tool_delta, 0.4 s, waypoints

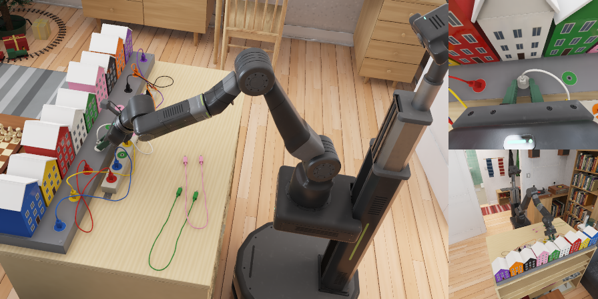R -327 1028 1044, -63 77 9, 15 0 99, 24. Base. Camera 1962, 5 70 71, 100 -7 0

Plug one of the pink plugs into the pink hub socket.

R473499438510495486500 B500500500
